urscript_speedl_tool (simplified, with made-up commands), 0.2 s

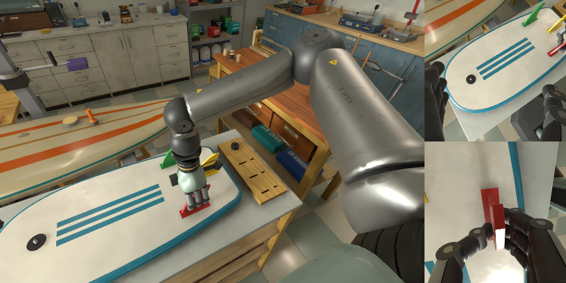R -53 567 335, 5 99 -11, 44 -12 -89, 1, tips 0 -10 144, 23 8 147, 0 9 146, -23 9 146. L -395 284 140, 6 78 63, 98 5 -17, 126, tips 0 76 145, 23 -74 147, 0 -74 147, -23 -74 147. Base. Head -27 43. Camera 654, 0 69 73, 100 0 0

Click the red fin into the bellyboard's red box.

right: speedl(in_tool([0.000, -0.004, 0.018, 0.00, 0.00, 0.00]), a=5)
right: rq_move(255)
right: set_thumb([0.000, 0.000, 0.000])
right: set_index([0.000, 0.000, 0.000])
right: set_middle([0.000, 0.000, 0.000])
right: set_ring([0.000, 0.000, 0.000])
left: speedl(in_tool([0.001, -0.001, 0.002, 0.00, 0.00, 0.00]), a=5)
left: rq_move(0)
left: set_thumb([0.000, 0.000, 0.000])
left: set_index([0.000, 0.000, 0.000])
left: set_middle([0.000, 0.000, 0.000])
left: set_ring([0.000, 0.000, 0.000])
set_base([0.000, 0.000, 0.00])
set_head([0.00, 0.00])
